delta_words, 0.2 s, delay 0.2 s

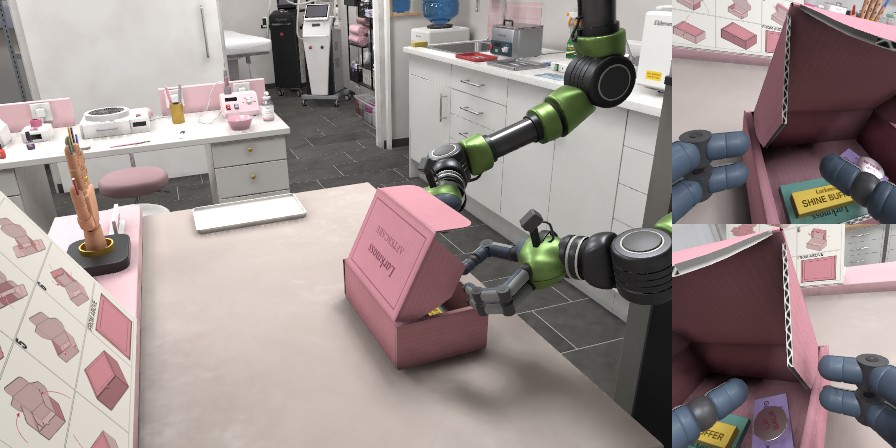R 80 414 915, -75 27 -61, -60 10 79, 45, tips 0 -32 129, 12 30 131, -12 30 131. L 157 414 732, -95 30 5, 2 -11 99, 45, tips 0 32 129, 12 -30 131, -12 -30 131. Base. Camera 527, -2 39 92, 100 5 0

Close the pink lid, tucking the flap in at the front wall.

R right 27 away 13 tipaway 1 tipright 3 close 1t500500500i500500500m500500500 L right 11 away 2 tipright 1 open 1t500500500i500500500m500500500 B500500500
